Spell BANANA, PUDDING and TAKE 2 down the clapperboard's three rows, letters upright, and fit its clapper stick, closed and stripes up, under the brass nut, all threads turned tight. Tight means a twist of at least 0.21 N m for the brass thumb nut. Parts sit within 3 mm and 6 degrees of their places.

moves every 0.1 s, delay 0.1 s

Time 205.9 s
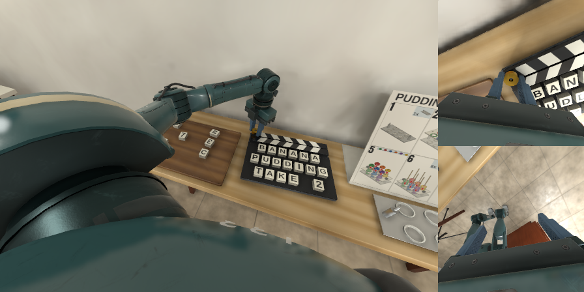C548 R606571228500600501571500430110e615539156 L540621378500600500551500414029e472568346 E545547

L501501500499530500500
L501501500500520500500
L501501500500518500500
L501501500500518500500
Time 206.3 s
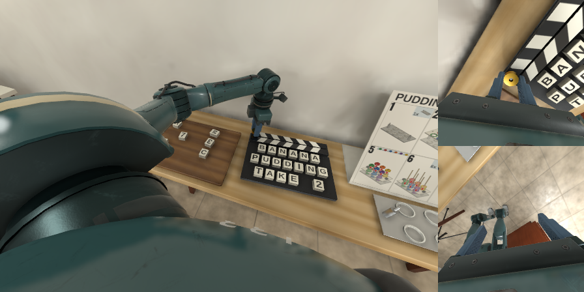C548 R606571228500600501571500430110e615539156 L540621379500600500510500401029e472567347 E545547

L501501499499518500500e500494502
L501501499499526500500
L501501499499540500500
L500501499499549500500
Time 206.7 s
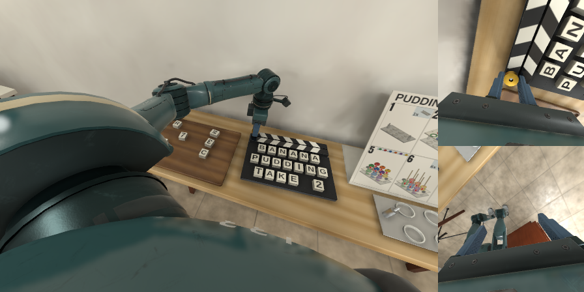C548 R606571228500600501571500430110e615539156 L540622379500600501475501403029e472565347 E545547

L500501499498553501500
L500501499498553501500
L500501499499553501500
L500501499499553501500
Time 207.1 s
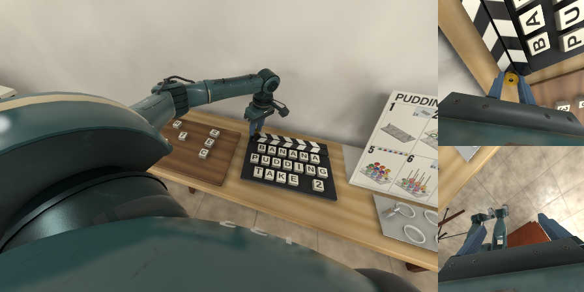C548 R606571227500600501571500430110e615539156 L541622379500600501414501448029e471564348 E545547

L500501498498552501500
L500501498498553501500
L499501498498553501500e500494502
L499501498499544501500
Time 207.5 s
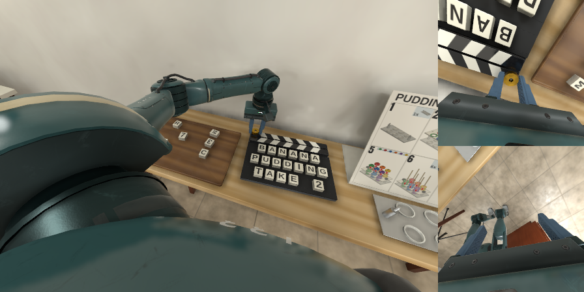C548 R606571227500600501571500430110e615539156 L541622379501600501403501523029e471563348 E545547

L499501499499530501500
L499501499499521501500
L499501499499518501500
L499501499499517501500
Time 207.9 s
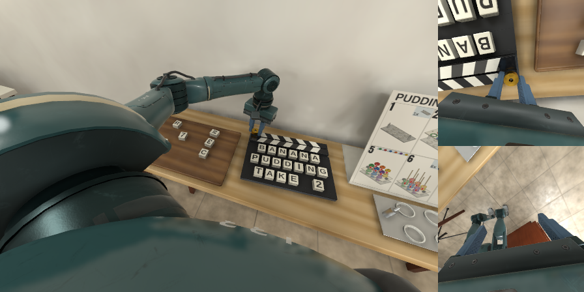C548 R606571227500600501571500430110e615539156 L541621379501600500422501562029e471561349 E545547

L499501499500517501500
L499501499500520501500
L498501499499525501500
L498501499499520501500e499495501
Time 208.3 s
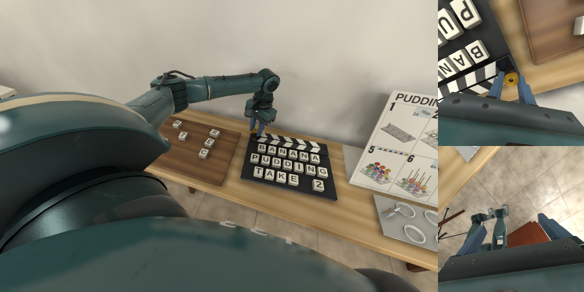C548 R606571227500600501571500430110e615539156 L541621379501600500443500582029e471561349 E545547

L498501499499509500500
hold
hold
L500500500500500500500
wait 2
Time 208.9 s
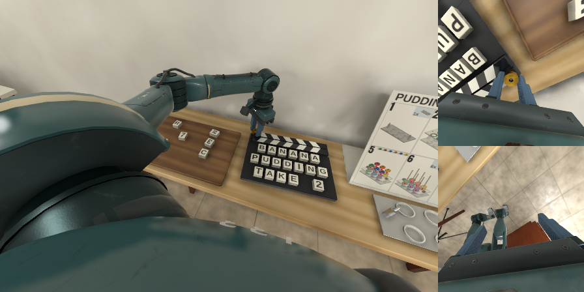C548 R606571228500600501571500430110e615539156 L541621379501600500455500589029e471560349 E545547

hold
L500500500500499500510
L500500500500500500508
L500500500500500500500
hold
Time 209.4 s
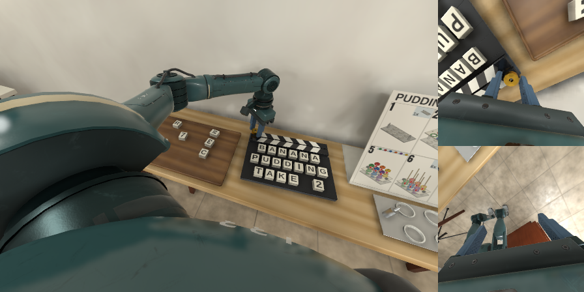C548 R606571227500600501571500430110e615539156 L541621379501600500455500589037e471560349 E545547

L499500500500498500500
L499500500500489501500
L499501499500477501500
L500501499500464500500
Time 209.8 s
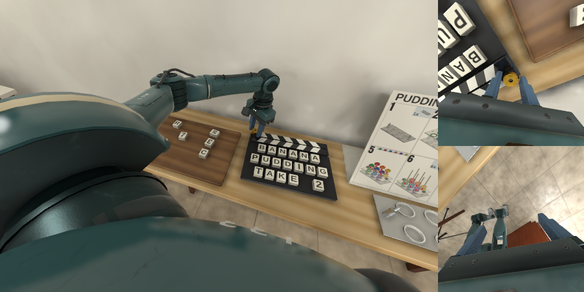C548 R606571227500600501571500430110e615539156 L541621379500600500445500583037e471560349 E545547

L500500500501454499500
L500500500501449500500
L499501500501447500500
L500500500501447500500e501501500
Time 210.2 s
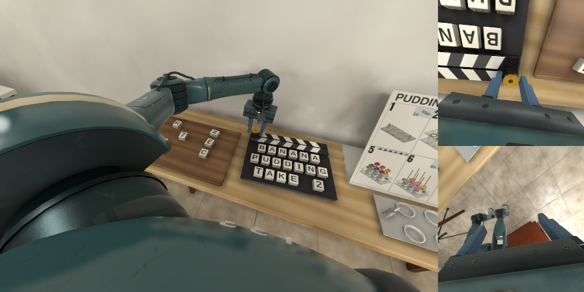C548 R606571227500600501571500430110e615539156 L541622378500600500405500530037e471562348 E545547

L500499500501447500500
L500499500501447500500
L500500500501447500500
L500501500501448500500
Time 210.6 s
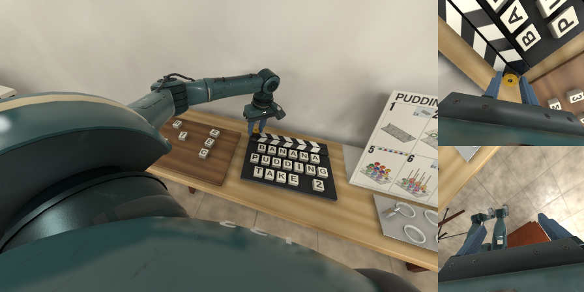C548 R606571227500600501571500430110e615539156 L540621378500600500411500454037e471563348 E545547

L500500500501447500500
L501500500501447500500e501501499
L501500500501448500500
L500500500501447500500
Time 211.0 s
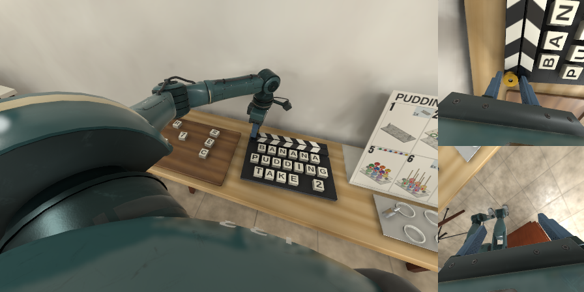C548 R606571228500600501571500430110e615539156 L541622378499600500469500405037e472564348 E545547

L500500500501448500500
L500500500501448499500
L500500500501447499500
L500500500501447500500
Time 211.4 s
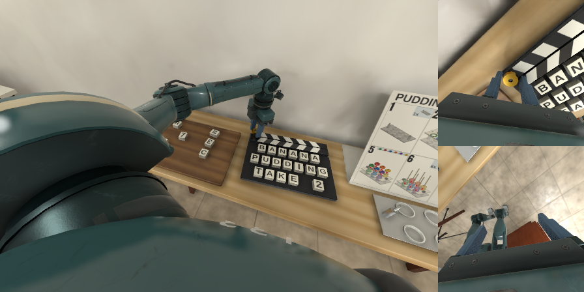C548 R606571228500600501571500430110e615539156 L540622378500600500545500411037e472566347 E545547

L500500500501447500500e501502499
L500500500501448500500
L500500500501447500500
L501500500501447499500
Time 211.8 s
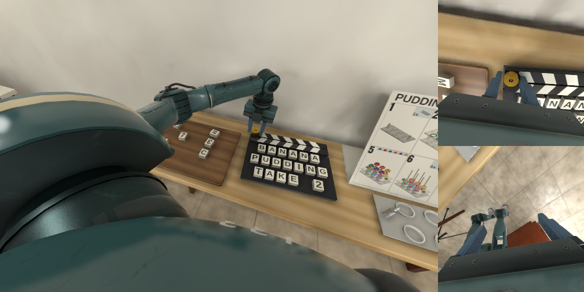C548 R606571228500600501571500430110e615539156 L540622378500600500595500468037e472568346 E545547

L501500500501447499500
L500500500501448500500
L500500500501448500500e501503499
L500499500501448499500
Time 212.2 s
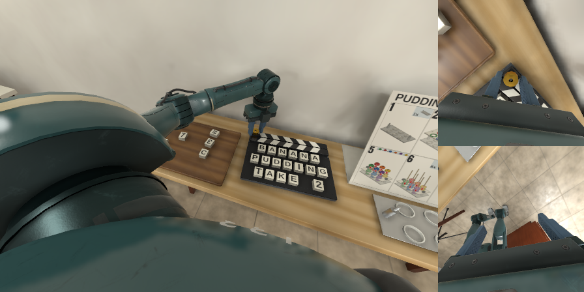C548 R606571227500600501571500430110e615539156 L541622378500600499590500544037e473571345 E545547

L500499500501449499500
L500500500501456500500
L501500500500467500500
L500500500500480500500
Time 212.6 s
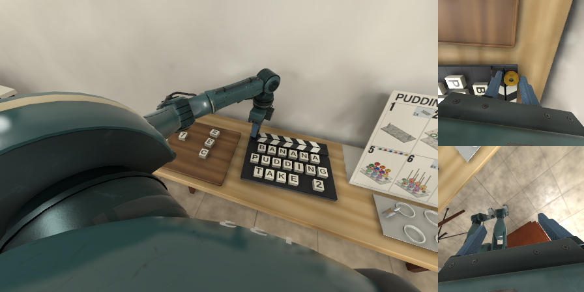C548 R606571227500600501571500430110e615539156 L541622378500600500542500591037e474573344 E545547

hold
hold
hold
L500500500500500500481
hold
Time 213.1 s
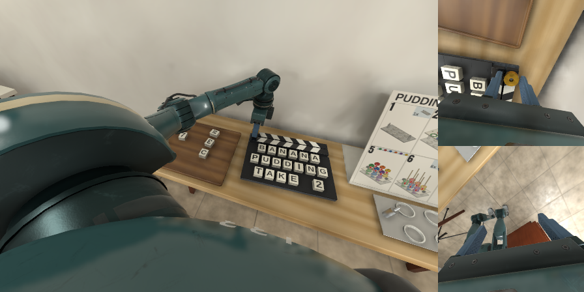C548 R606571228500600501571500430110e615539156 L540622378500600499531500595037e474574344 E545547

hold
hold
L500500500
hold
L500500500500506500500
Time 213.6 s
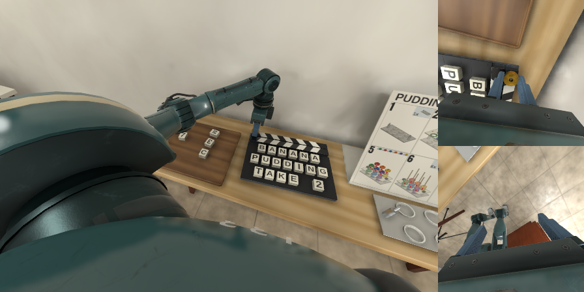C548 R606571228500600501571500430110e615539156 L540622378500600500530500595029e474574344 E545547

L500500500500518500500
L500500500500531500500
L500500500499544500500
L500500500499552501500e498491504
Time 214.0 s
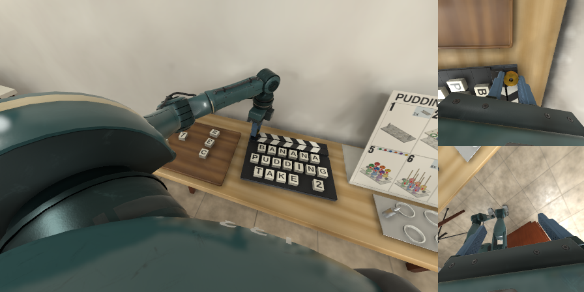C548 R606571228500600501571500430110e615539156 L541622378500600500560500580029e474573344 E545547

L500501500499554501500
L500501500499554501500
L500501500499555501500
L500501500498555502500
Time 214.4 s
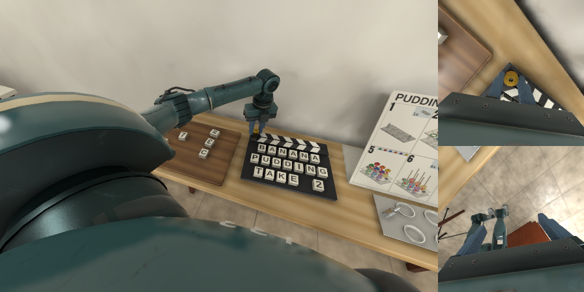C548 R606571228500600501571500430110e615539156 L541622378501600500599499513029e472570345 E545547

L500501500499555502500
L500501500499554501500e500492503
L500501500499555501500
L500501500499555501500
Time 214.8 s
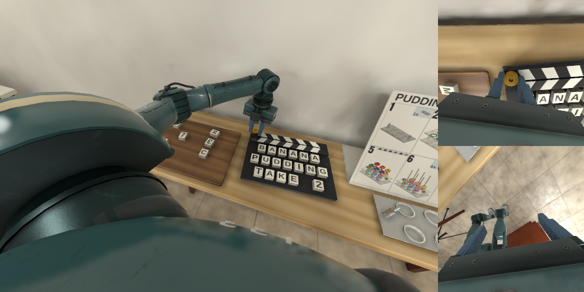C548 R606571228500600501571500430110e615539156 L540622378500600500578500437029e472568346 E545547

L500501500499555501500
L500501500499555501500
L500501500499554501500
L500501500499555500500
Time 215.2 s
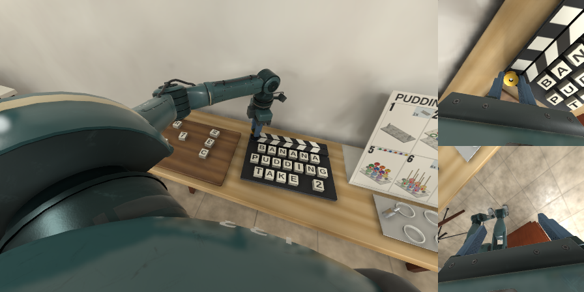C548 R606571228500600501571500430110e615539156 L540622379500600500508500400029e472566347 E545547

L500501499499555500500e498493503
L500501499498555501500
L500501499498555501500
L500501499498555501500
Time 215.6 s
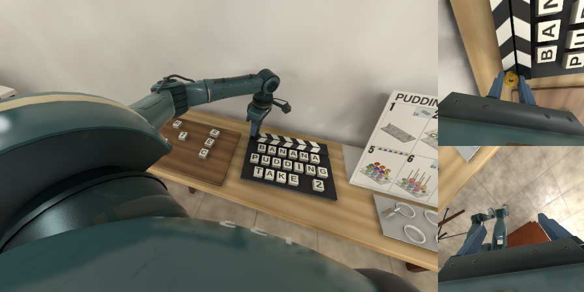C548 R606571227500600501571500430110e615539156 L541622379500600501434501425029e471563348 E545547

L500501499498555501500
L500501499499550501500
L499501499499541501500
L499501499499530501500
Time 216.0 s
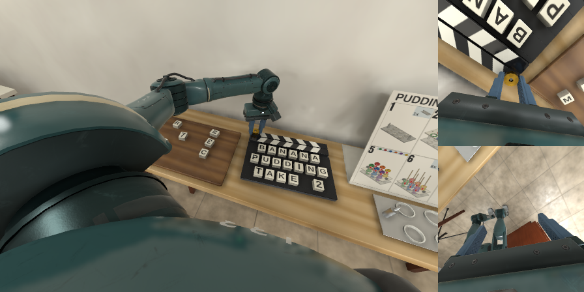C548 R606571227500600501571500430110e615539156 L541622379501600501400501492029e471562348 E545547

L499501499499520501500
L499501499499514501500
L499501499499512501500
L499501499499509501500
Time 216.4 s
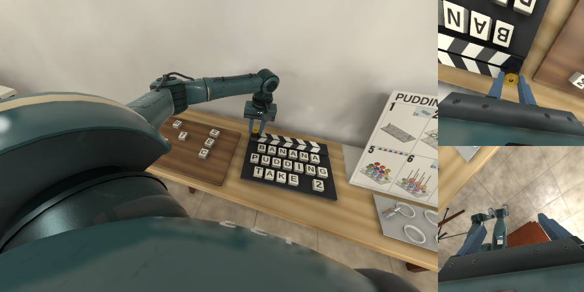C548 R606571228500600501571500430110e615539156 L541622379501600501402501520029e471562348 E545547

L499501499500505501500
L499501499500502501500
hold
hold
L499501499500502501500
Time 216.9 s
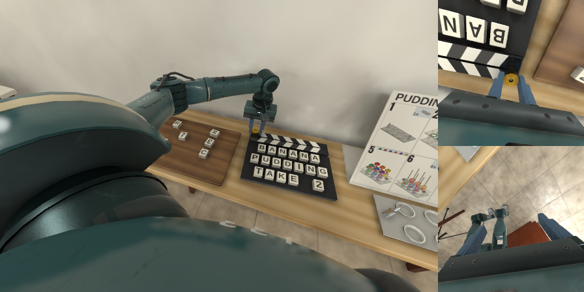C548 R606571228500600501571500430110e615539156 L541622379501600501404501527029e471562348 E545547

L499501499499505501500
L499501499499506501500
L499501499500506501500
hold
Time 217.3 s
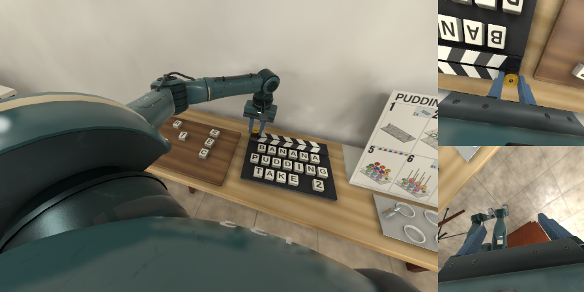C548 R606571228500600501571500430110e615539156 L541622379501600500406500533029e471562348 E545547

hold
L499501500500503500500e500497501
L499501500500506500500
L499501500499507500500
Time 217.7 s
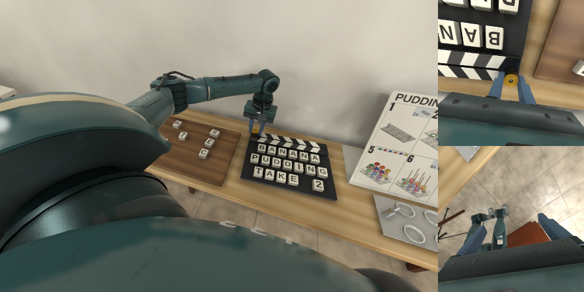C548 R606571228500600501571500430110e615539156 L541622378501600501407500537029e471561349 E545547

L500501500499507500500
L500501501500505501500
hold
hold
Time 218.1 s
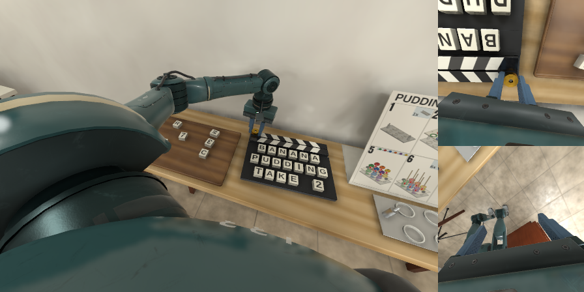C548 R606571228500600501571500430110e615539156 L541622378500600500411500545028e471561349 E545547

L500501501500504500500
L500501501500509500500
L500501500500512500500
L499501500500512500500
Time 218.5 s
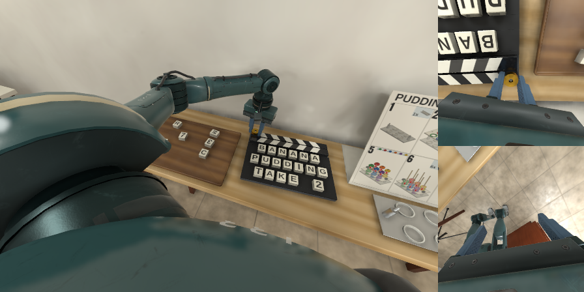C548 R606571228500600501571500430110e615539156 L541622379501600500415501553027e471561349 E545547

L500501500500512500500
L500501500500512501500
L500500500500496500500
hold
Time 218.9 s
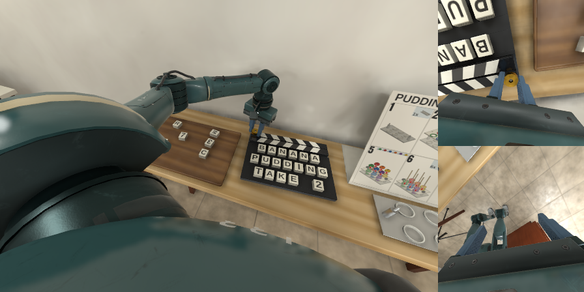C548 R606571228500600501571500430110e615539156 L541622379501600500423500564027e471561349 E545547

hold
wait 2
L500500500500503500500
L500500500500507500500
L500500500500510500500
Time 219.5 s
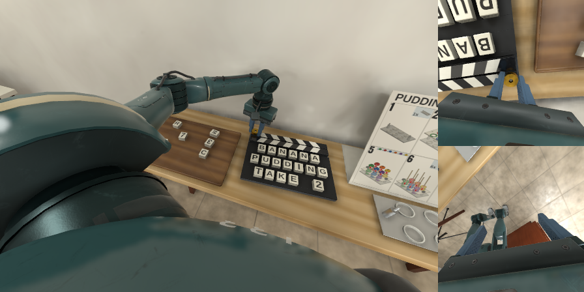C548 R606571228500600501571500430110e615539156 L541622378501600500420500560027e471561349 E545547

L500500500500510500500
L500500500500507500500
hold
hold
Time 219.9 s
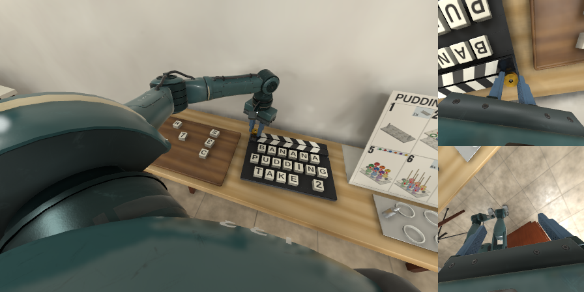C548 R606571228500600501571500430110e615539156 L541622378501600500427501568027e471561349 E545547

L500500500500502500511
hold
hold
hold
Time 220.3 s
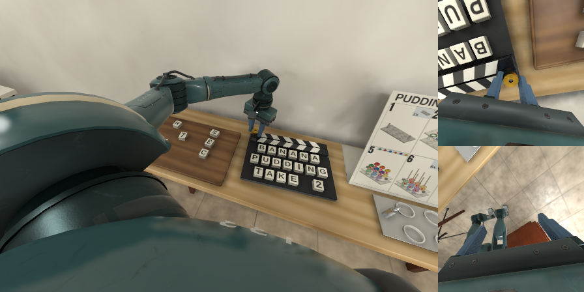C548 R606571228500600501571500430110e615539156 L541622378501600500427501569037e471561349 E545547

L500499500
L500491500
L500481499
L502474497500498500500
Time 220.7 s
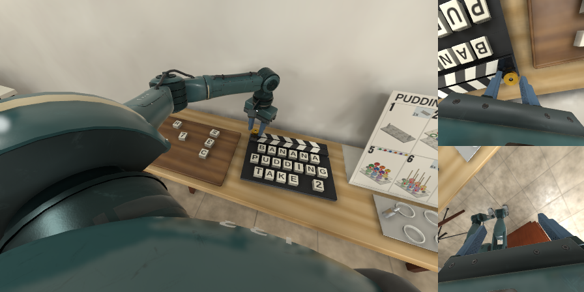C548 R606571227500600501571500430110e615539156 L541619378501600500428501569038e471560349 E545547

L506472493500496500540
L513471483500491500540
L521470473500486500540
L526470466500483500540
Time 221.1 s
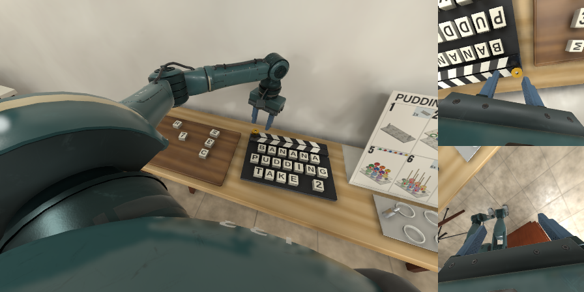C548 R606571227500600501571500430110e615539156 L545607373501600500422501562053e471557350 E545547

L528470463500481500540e523490499
L528472463500481500540e525489498
L527473466501482500534
L522480472500485500500
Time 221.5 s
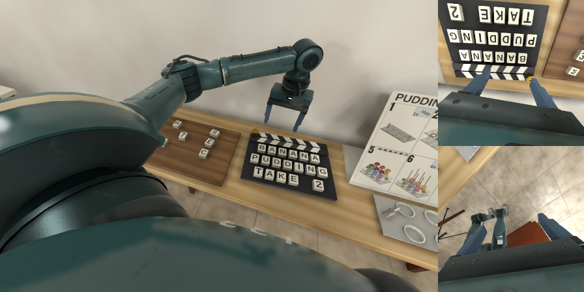C548 R606571227500600501571500430110e615539156 L556594358501600500408501539089e480553349 E545547

L516488479500489500500
L509495488500493500500
L505499494
hold
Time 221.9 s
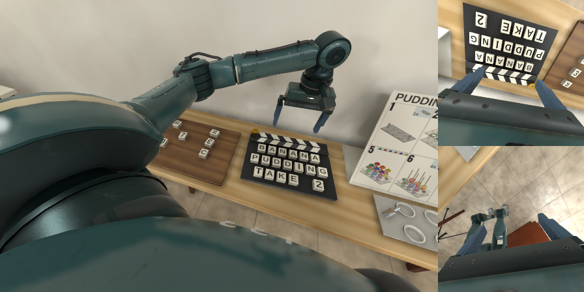C548 R606571228500600501571500430110e615539156 L562589350501600501403501525109e488551348 E545547

hold
hold
hold
hold
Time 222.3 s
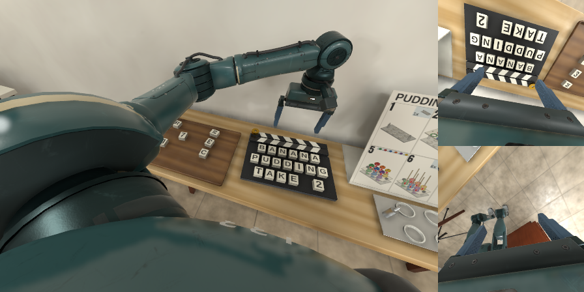C548 R606571228500600501571500430110e615539156 L563590350501600501403501525109e488551347 E545547

hold
hold
hold
hold
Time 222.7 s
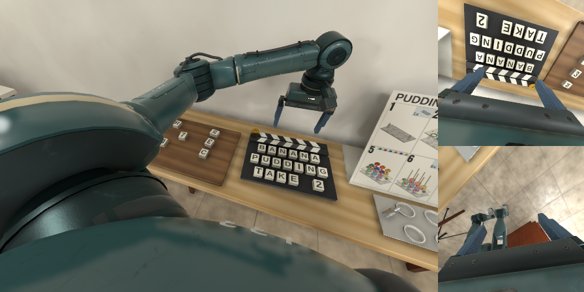C548 R606571227500600501571500430110e615539156 L563590350501600500403501525109e488551347 E545547

done
